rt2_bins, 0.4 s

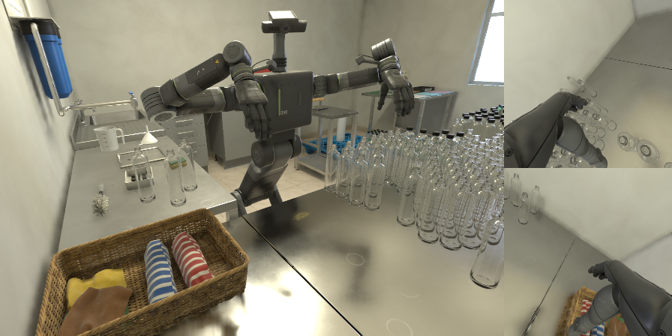R 329 -364 413, 0 0 -100, 97 -23 0, 96, tips 15 -12 123, 21 106 124, 4 106 125, -13 107 122, -28 104 102. L 428 146 413, 0 0 -100, -90 43 0, 96, tips 15 12 123, 21 -106 124, 4 -106 126, -13 -107 121, -28 -105 102. Base. Camera 944 -806 604, -77 52 -38, 57 82 -4

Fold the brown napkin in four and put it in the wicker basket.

0 129 128 127 128 128 128 1 128 128 128 128 128 128 128 128 128 128 128 128 128 128 128 129 130 128 128 128 128 0 128 128 128 128 128 128 128 128 128 128 128 128 128 128 128 128 128 128
